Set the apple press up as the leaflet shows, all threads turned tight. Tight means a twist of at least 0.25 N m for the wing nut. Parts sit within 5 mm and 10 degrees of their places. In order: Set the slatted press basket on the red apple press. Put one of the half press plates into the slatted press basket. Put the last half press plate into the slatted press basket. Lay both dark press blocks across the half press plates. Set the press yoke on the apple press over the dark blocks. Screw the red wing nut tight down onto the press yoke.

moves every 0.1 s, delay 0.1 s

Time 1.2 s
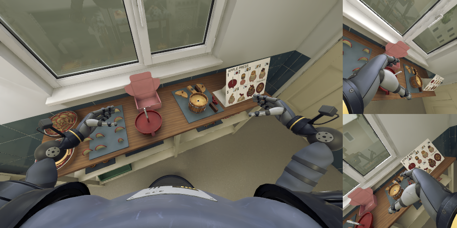C555 R591597333421540547550499586096t515488623i521606624m504606625r487607622l472604602e583626234 L434604324589520540544479413096t515512623i521394624m504394625r487393622l472396602e402610205

hold
Lm500502500
Li498500500m500519499r500511501l500502501
Li496500500m500544485r500542494l502524507
Li495500500m502555462r502564467l506554496
Lm502542456r503552448l507562468
Li498500500m502519468l504538454
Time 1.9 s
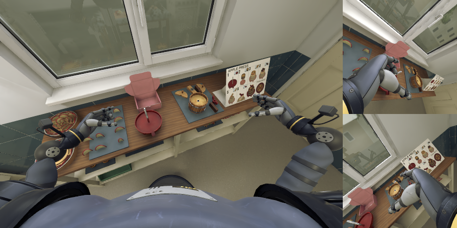C555 R591597333421540547550499586096t515488623i521606624m504606625r487607622l472604602e583626234 L434604324589520540544479413076t515512623i517395624m505447600r488449604l476436606e402610205

Ll502512462
Lm500501494l500500484
Lm500500496r500499495l501500494
Rm500498500
Ri498500500m500481499r500489501l500498501 Lm500500498
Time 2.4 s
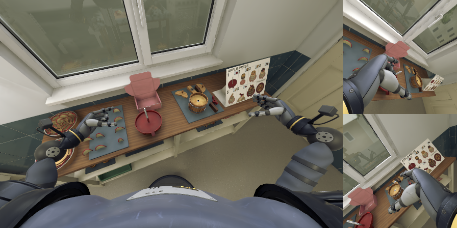C555 R591597333421540547550499586096t515488623i521606624m504606625r487607622l472604602e583626234 L434604323589520540544479413072t515512623i516395624m506457576r490460568l479461560e402610205

Ri496500500m500456485r500458494l502476507
Ri495500500m502444462r502436467l506446496
Rm502458456r503448447l507438468
Ri498500500m502482468r502476456l504462454
Rm501496486l502488462
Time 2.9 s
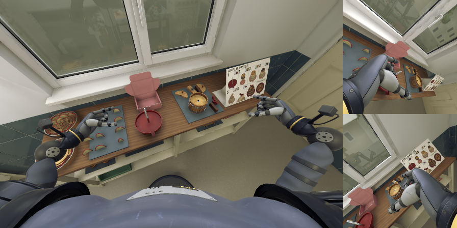C555 R591597333421540547550499586072t515488623i516604624m506545586r490540581l478542587e583626234 L434604323589520540544479413072t515512623i516395624m506457574r490460567l479461559e402610205

Rm500499494l500500484
Rm500500496r500501495l501500494
Rm500500497r500500498l500500498 B500500497
Rr500500498 B500500489
Rr500500498 B500500478
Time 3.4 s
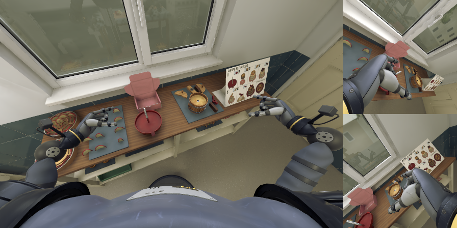C555 R591597333421540547550499586072t515488623i516605624m506544575r490540568l479539560e583626234 L434604324589520540544479413072t515512623i516395624m506457574r490460567l479461559e402610204

R501500499r500500498 B500500467
B500500457
L501500501 B500500447
R501500500 B500500439
L501500500 B500500433
